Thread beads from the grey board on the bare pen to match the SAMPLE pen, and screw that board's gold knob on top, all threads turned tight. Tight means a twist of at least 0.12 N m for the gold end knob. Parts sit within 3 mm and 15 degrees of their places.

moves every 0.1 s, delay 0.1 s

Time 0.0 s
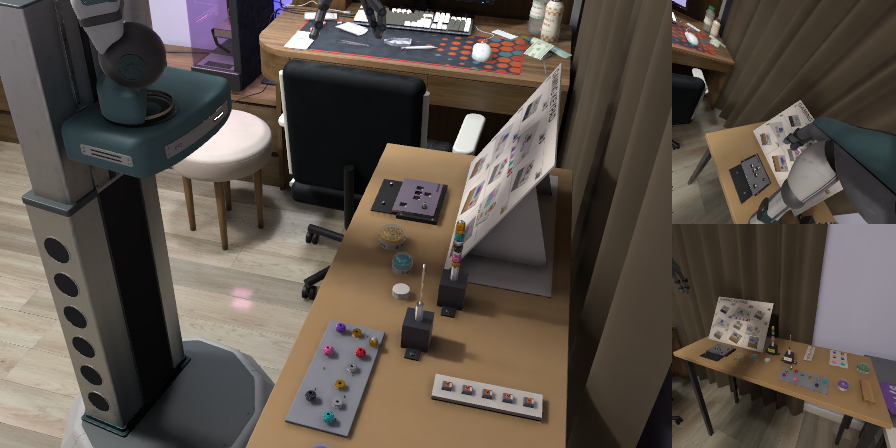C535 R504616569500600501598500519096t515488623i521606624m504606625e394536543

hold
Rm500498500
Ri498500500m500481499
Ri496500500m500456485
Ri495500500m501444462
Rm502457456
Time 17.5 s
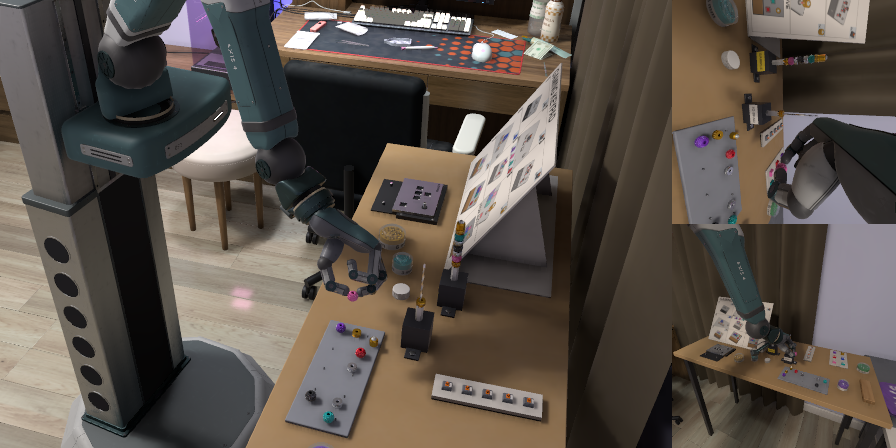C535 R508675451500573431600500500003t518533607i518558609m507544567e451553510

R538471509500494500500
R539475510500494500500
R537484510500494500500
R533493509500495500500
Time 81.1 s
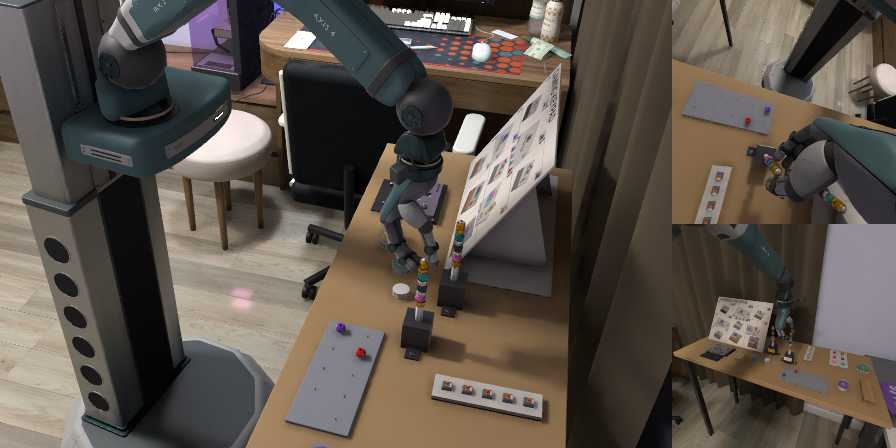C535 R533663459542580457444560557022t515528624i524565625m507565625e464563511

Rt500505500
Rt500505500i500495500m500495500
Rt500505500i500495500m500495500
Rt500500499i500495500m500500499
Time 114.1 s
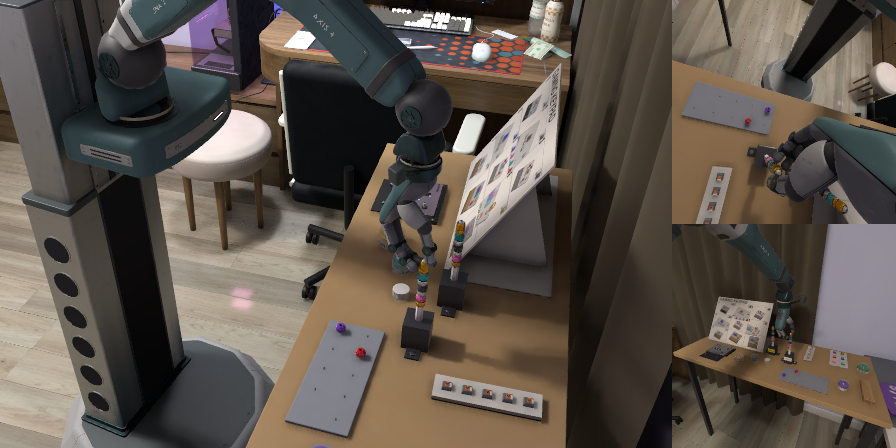C535 R533663459542580457444560557017t515531624i524563625m506562625e464563511

hold
Rt500504500i500497500m500496500
R500499499
Ri500496500m500496500
Rt500498500i500496500m500501500
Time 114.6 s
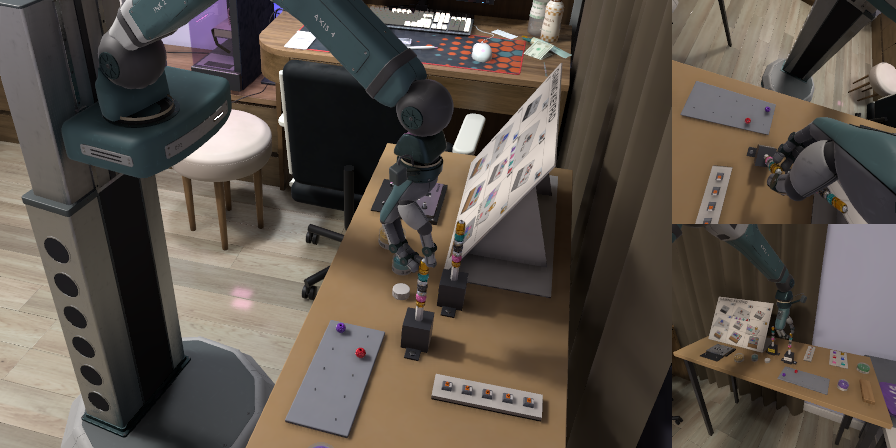C535 R533663459542580457444560557013t516532624i524561625m506560625e464563511

Ri500496500
Rt499500500i500499500m500499500
Rt500508498i499499499m500496499
R500500500500503500500t501513497i499497499m500494498
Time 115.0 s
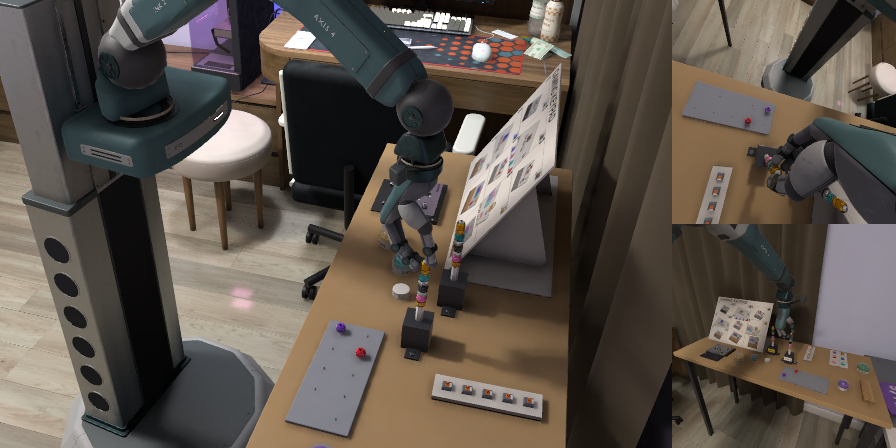C535 R533663459542580457444560557013t515531624i524557625m506561625e464563511

R502500501500521500500t501509498i499498499m500496498
R504501503500541500500t501509498i500497499m500495498
R506501503500550500500t501510497i499496498m500495498
R506501501500552500500t501512496i499495498m500494498
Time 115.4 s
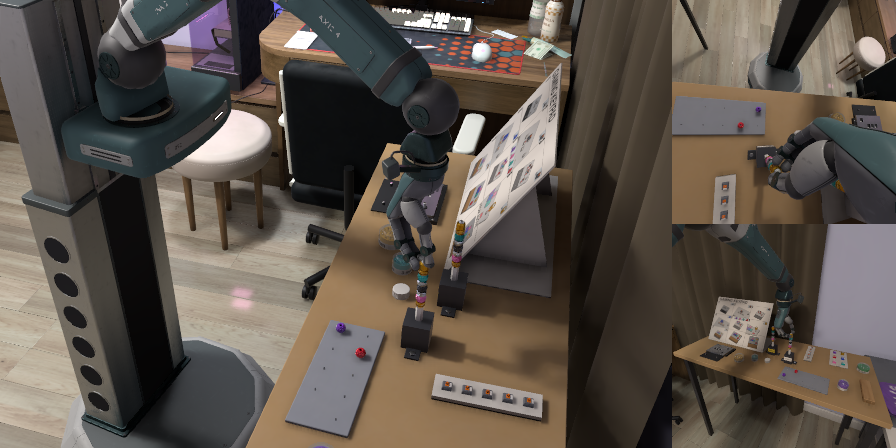C535 R533663459526580446465560572009t515534624i523557625m506559625e466565511

R506501500500552500500t501514495i499495498
R506501499500552500500t501516494i499494498m499493497
R506501498500552500500t502518494i499493498
R505501496500552500500t502517494
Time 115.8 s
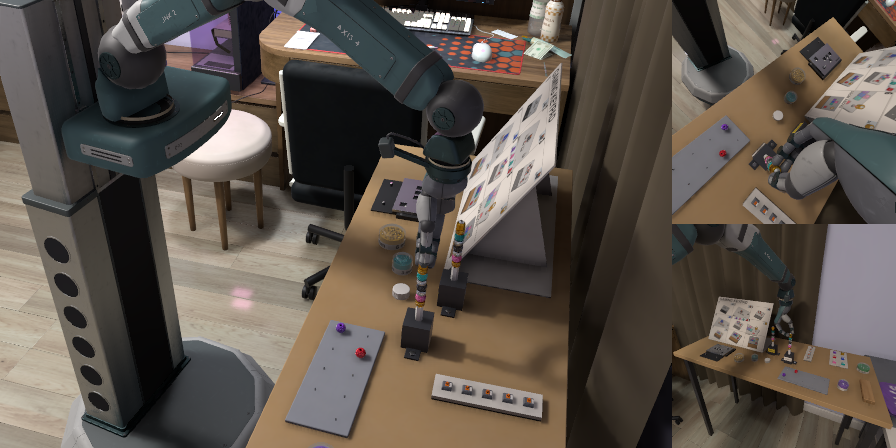C535 R534663459486580442518560578008t515534624i523557624m506558625e470571509

R504501495500552500500t502517494i498491497m500493497
R503501494500551500500
R502501493500551500500
R501501493499552499500
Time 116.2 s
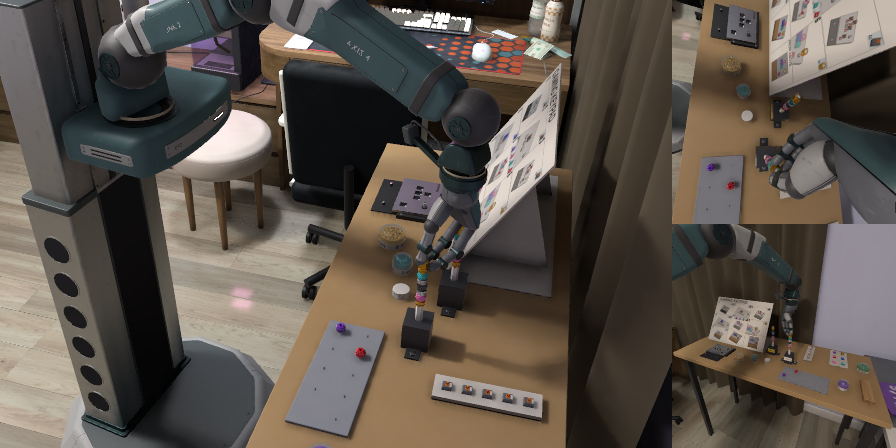C535 R535663459446580474571560535006t514535624i524557625m506557624e473578506

R499501493499552499500
R498501494500552500500
R497501494500552500500
R496501494500552500500
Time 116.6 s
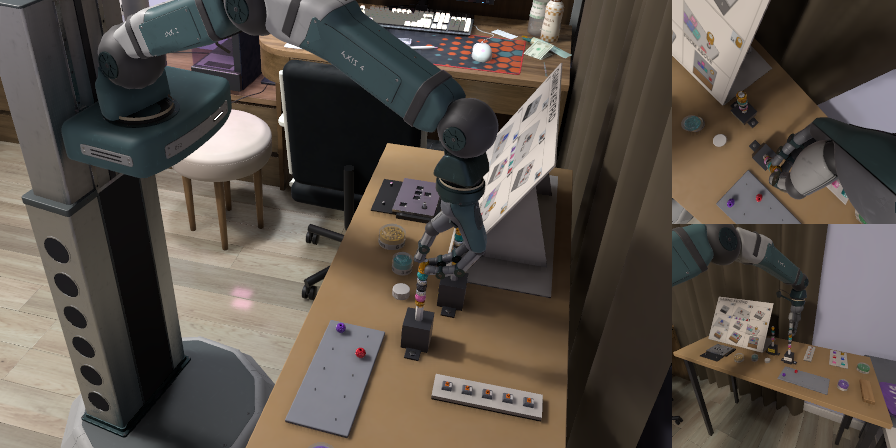C535 R535663458443580519576560474006t514535624i524556625m506557624e472580502

R495501496500552500500
R495501497500551500500
R494501498500551500500
R494501499500552500500
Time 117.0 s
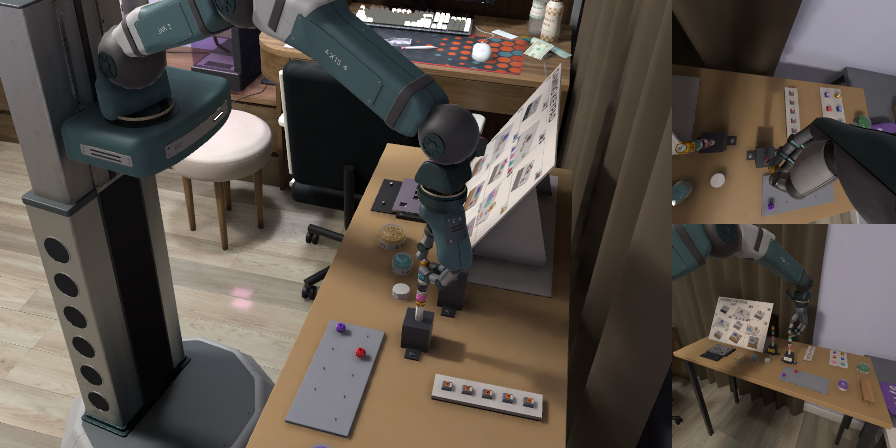C535 R535663457474580554535560428006t514535624i523556625m506557624e468576501

R493501500501552501500
R494501501501552501500
R495501502500552500500
R495501504500551500500t503518494i499494498
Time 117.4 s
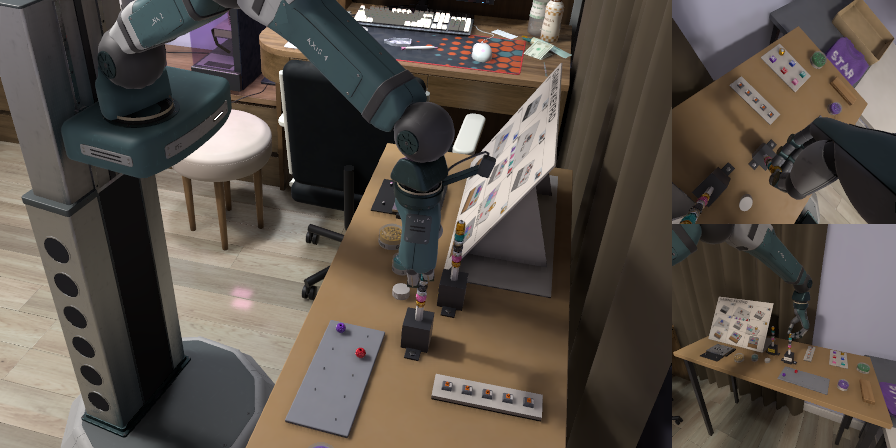C535 R534663457520580557474560425007t514535624i523556625m506557624e464569502

R496501505500551500500
R497501505500552500500
R498501506501552501500
R500501506501552501500
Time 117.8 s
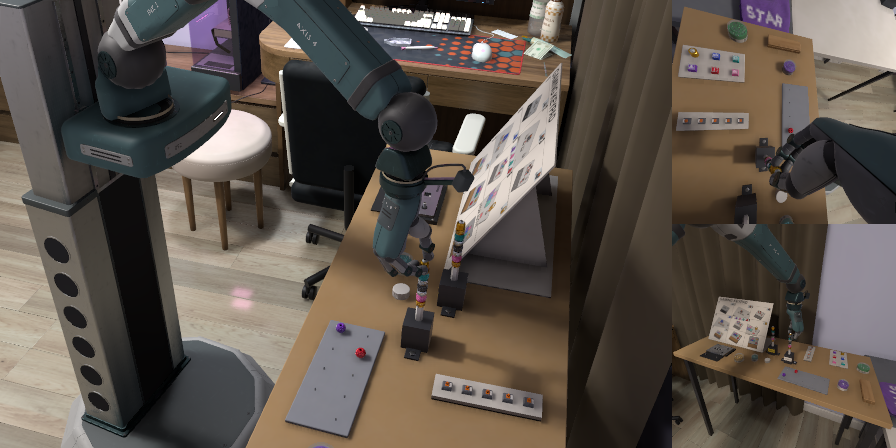C535 R533663458554580526429560464006t513535624i524555625m506557624e461563507

R501502506500552500500
R502501506500548500500
R502501503500530500500
R502502500500511500500
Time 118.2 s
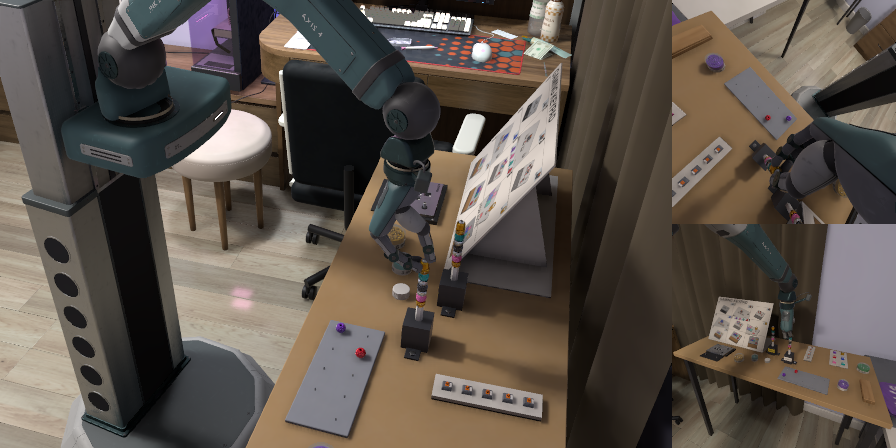C535 R533662459557580482424560524006t513535624i524555624m506558624e462562510

hold
hold
Rt504514496i499497499m500494498
Rt501505499i500499500m500498500
Rt500499500i500501500m500501500
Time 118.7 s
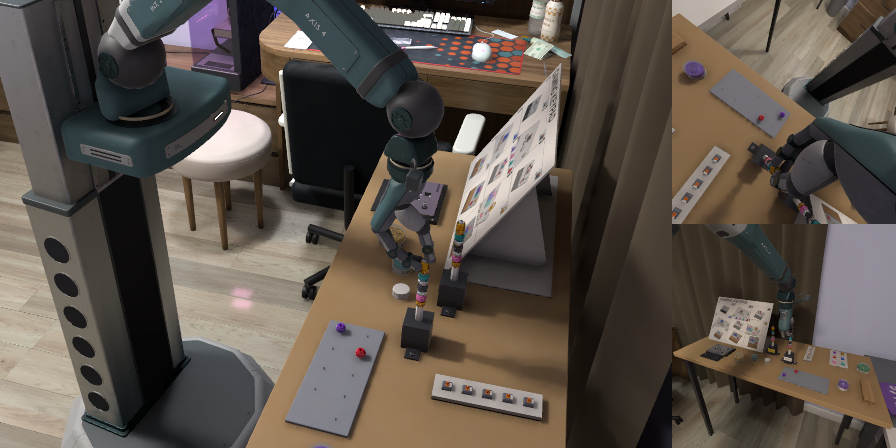C535 R533663459555580476426560532006t512535624i524554624m506558624e462562510

Rt500497500i500503500m500504500
Rt500497500i500504500
R501501500
hold
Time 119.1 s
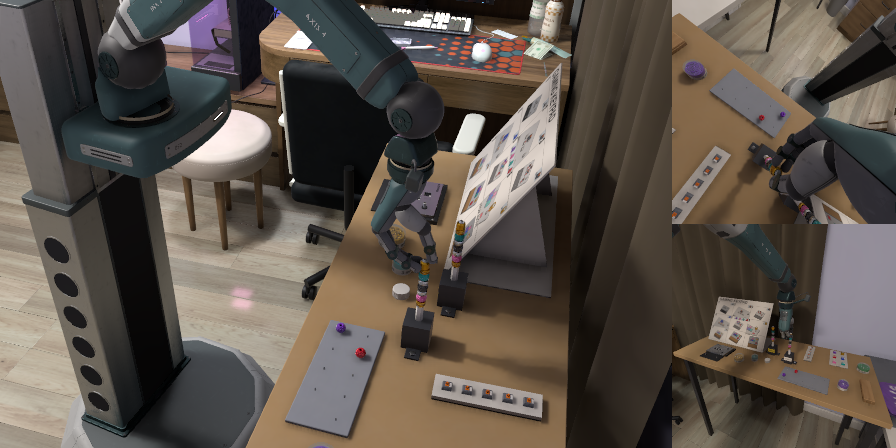C535 R533663458555580476427560532012t512532624i524557624m506560624e462562510

Rm500500501
R500500500500496500500m500499500
R499500497500476500500m500499500
R499500494500455500500
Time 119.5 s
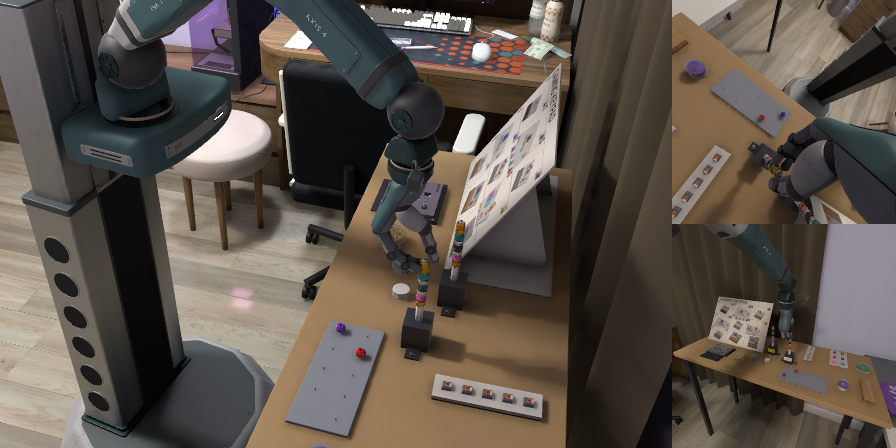C535 R533663459556580478426560530014t512531624i524559625m506561625e462562510

R500499493500446500500
R501500493500445500500t501500500i500502500m500501500
R503500494500445500500t502500500i500503501
R504500495500444500500m500502501
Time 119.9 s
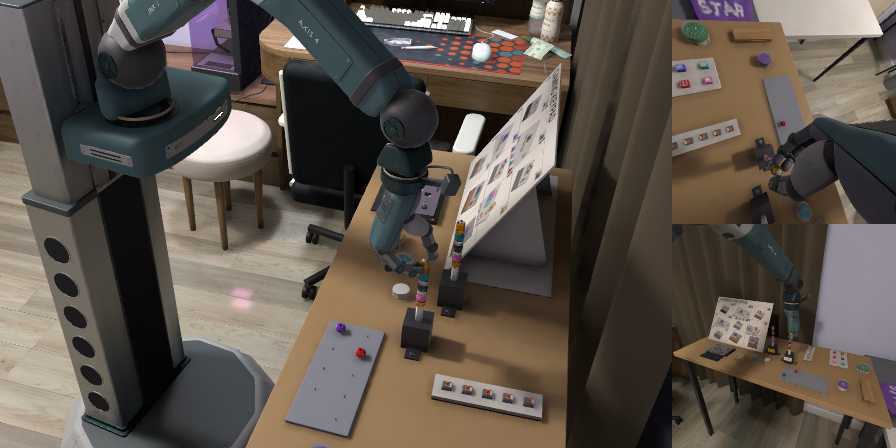C535 R533663458556580522425560471014t512531624i524559625m506561624e461563507

R505500496500444499500t502500500i500502501
R506500497500444499500i500501500
R506500498500444499500
R506500500500444500500
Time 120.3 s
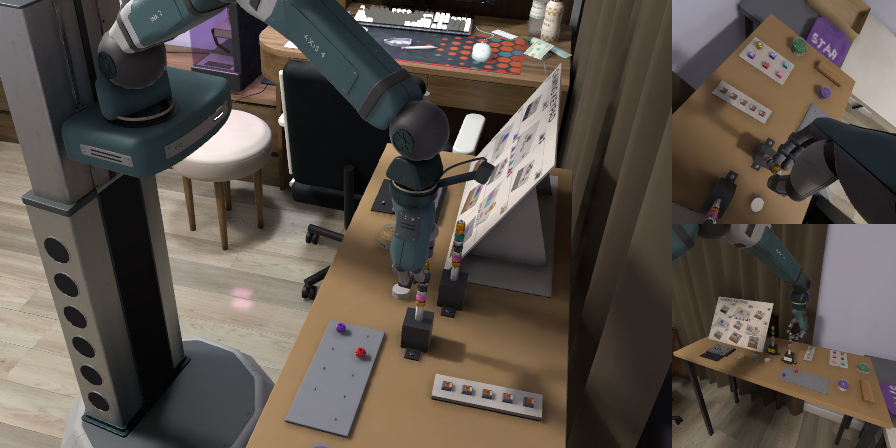C535 R534663457521580557472560425017t514531624i524562626m506562625e464569503

R506500501500445500500
R506500502500445499500
R506500504500444499500
R505500505500444500500
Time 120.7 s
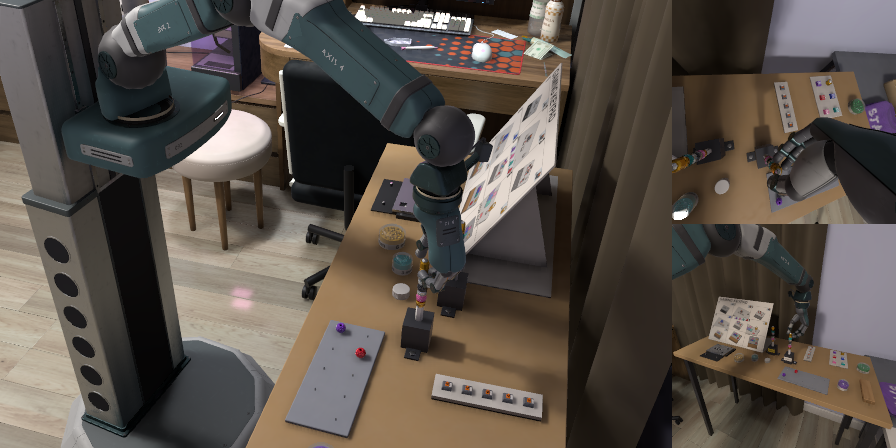C535 R535663457472580553537560429017t515531624i524562625m506563625e469577501

R503500506500444500500
R502500506500444500500
R501500507500445500500
R499500507500445500500
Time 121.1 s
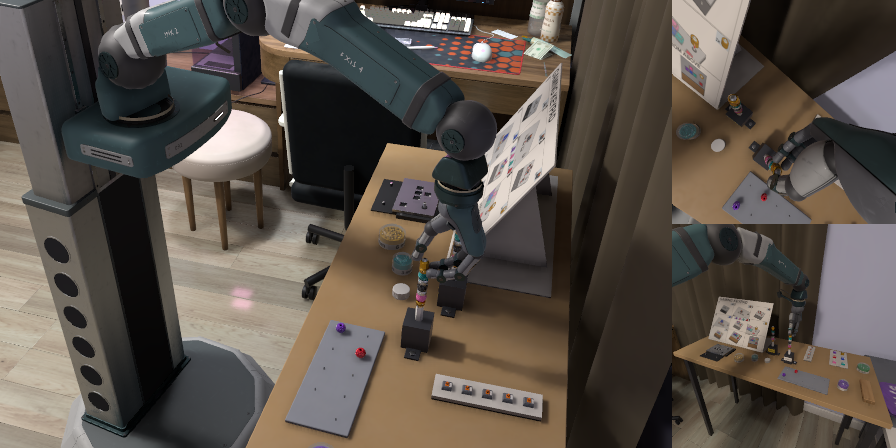C535 R535663458442580514578560482017t515531624i524562625m506563625e472580502

R498500506500444500500
R497499505500448500500
R498500503500468500500
R499500501500489500500
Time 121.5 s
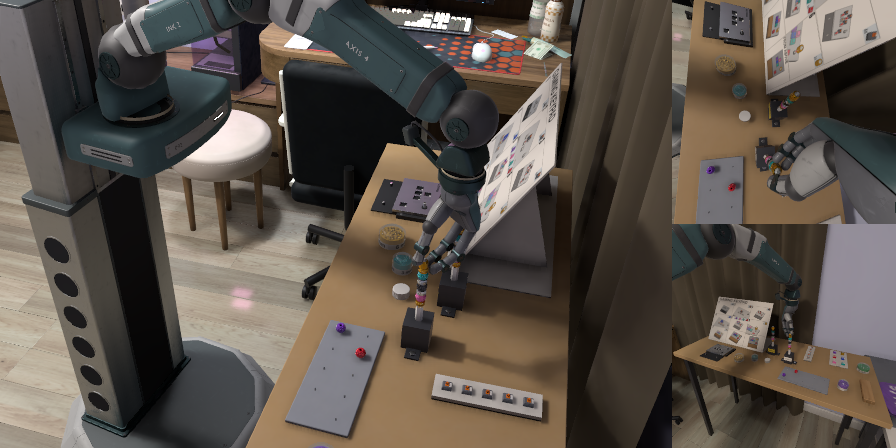C535 R535663459450580466567560544017t515531624i524562625m506563625e472576506

hold
hold
Rt500503500i500497500m500498500
R499499501t500505500i500495500m500495500
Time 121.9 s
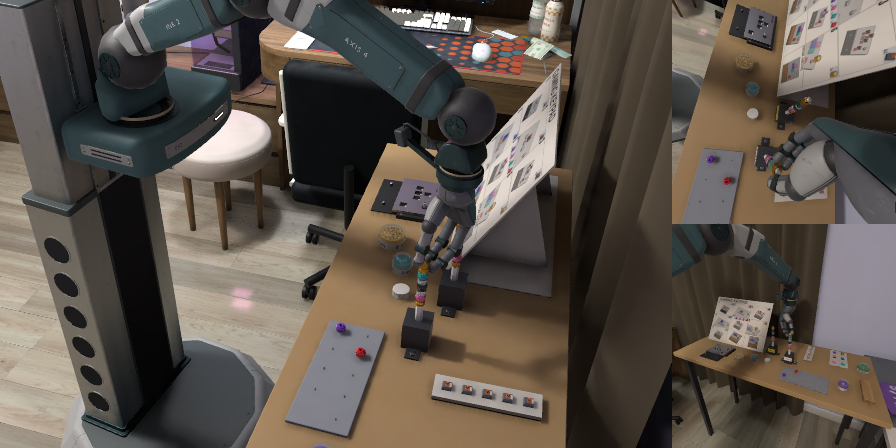C535 R535663459454580462562560551017t515531624i524562625m506563625e472575507

Ri500495500
Rt501500500i500494500m500500499
Ri500494499
Rt501506499i499498499m500497499
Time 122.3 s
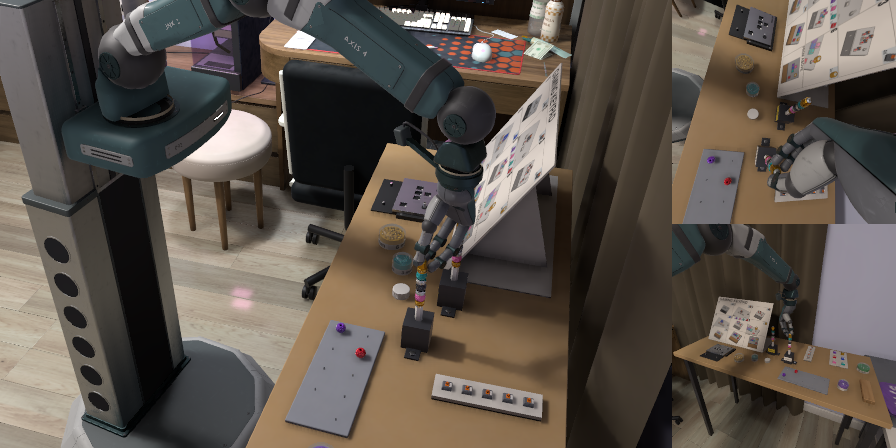C535 R534663459454580462562560550012t515533625i524558626m506560626e472575507

Rt501513497i499496498m500493499
R500500500500503501500
R501501498500521501500t501513496i499495498m500493497
R503501495500541500500t501514495i498494498m500492496
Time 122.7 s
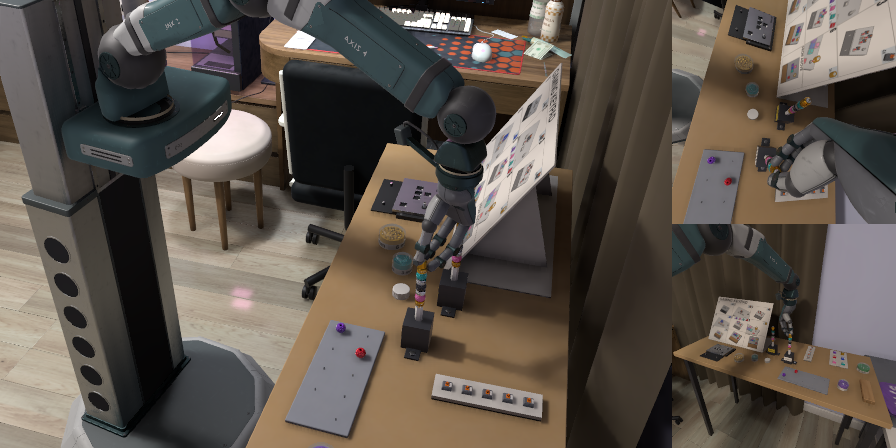C535 R534663460453580463563560550008t515534625i524555625m506559626e472575507

R502501493500549500500t502516494
R501501493500551500500t503519494i498494498m499490496
R499501494500551500500t504520493i498493497m499489495
R498501494500551500500t506521492m499488495
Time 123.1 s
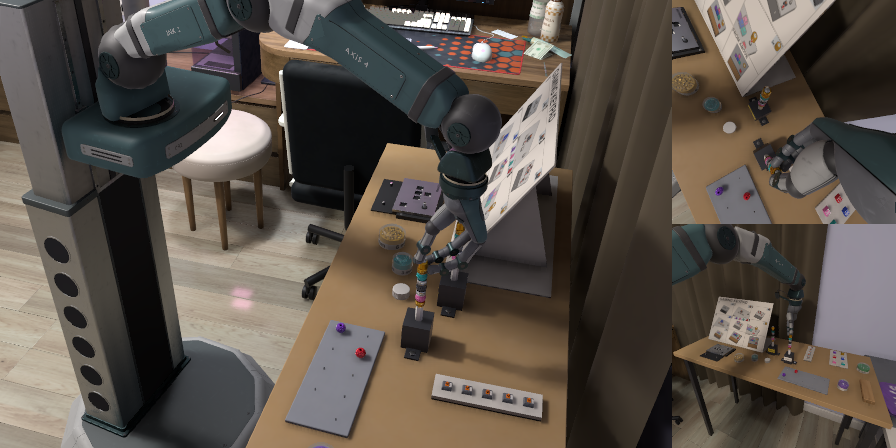C535 R535663458440580501580560499008t512534624i523554625m507560625e473580503

R497501494500551500500t507521492
R495501494500551500500
R494501496500551500500
R494502497500551500500
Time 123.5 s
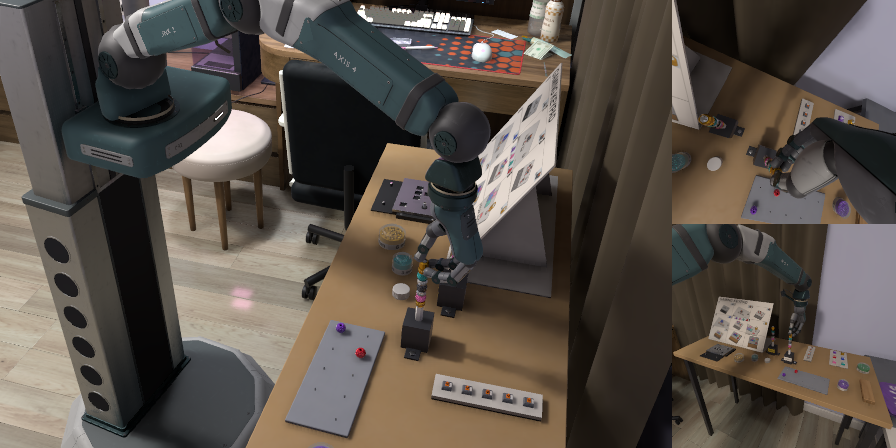C535 R535662457458580542557560443007t512535624i523553624m507560625e470579501

R494502498501550500500
R493502500501551501500
R493501501501551501500
R494501502500550500500
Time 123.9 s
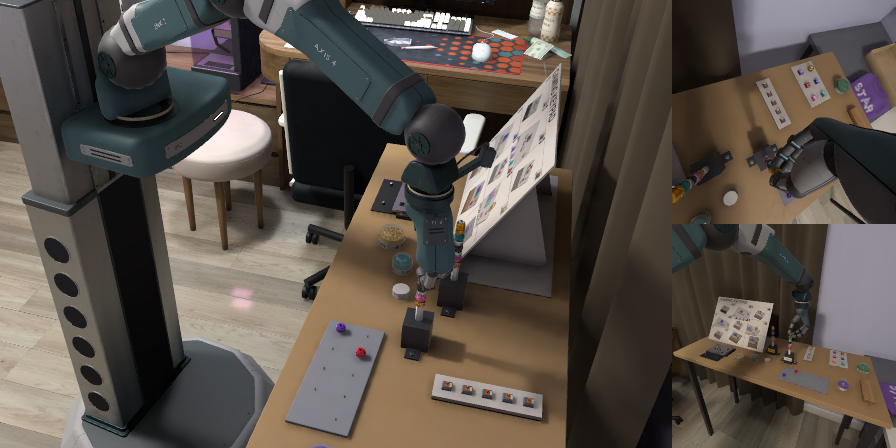C535 R534663457499580560502560420007t513535624i523553624m506559625e466572501

R495502503500550500500
R495502504501551500500t507521492i499494498
R496501505501551501500
R498501506501551501500
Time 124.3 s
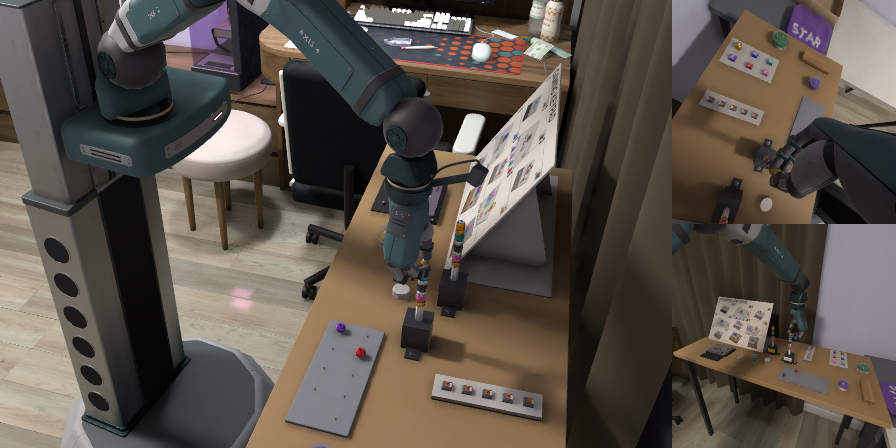C535 R533663457542580544446560441007t512534624i523553624m507559625e462566504

R499502507500551500500t509522492i500497498m499487494
R500502508500550500500t505521492i499496498m499489495
R501502508500550500500
R502502506500547501500
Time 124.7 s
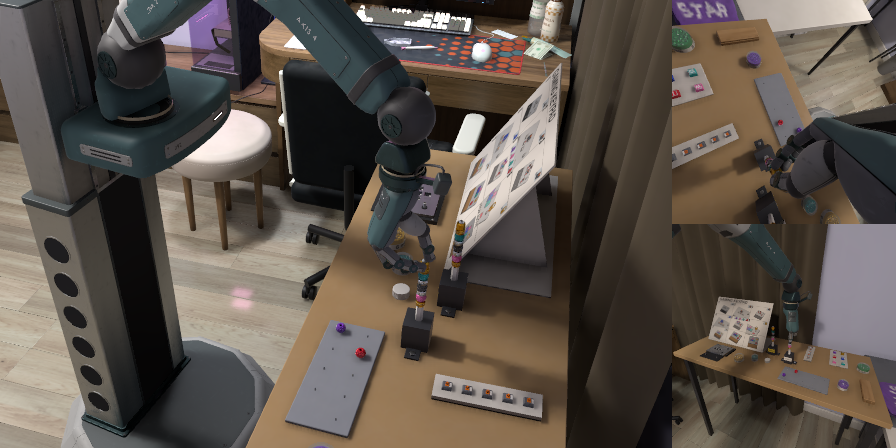C535 R532662457560580509421561488006t512535624i523551623m507560625e461562508

R502503504500530501500
R502503502500511500500
hold
hold
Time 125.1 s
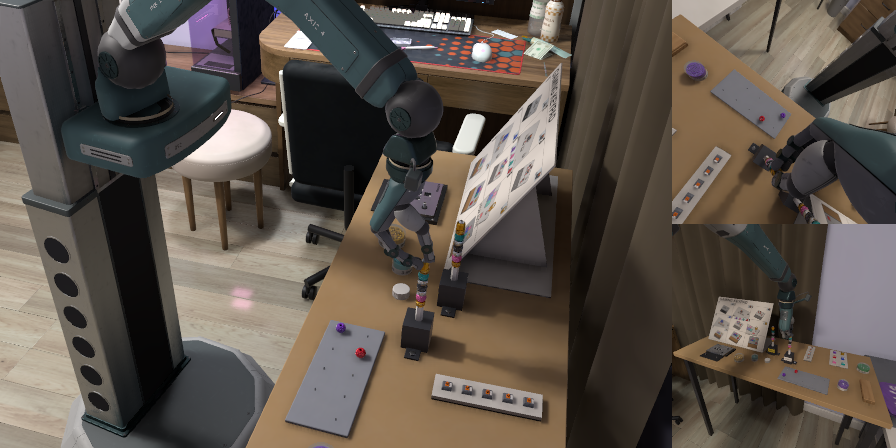C535 R532662458555580476427560532004t510536624i522550623m507560625e462562510

Rt506515495i500498499m499491497
Rt502505499i500499500m500497499
Rt500499500i500501500m500501500
Rt500497500i500504500m500504500
Rt500497499i500505500m500505500
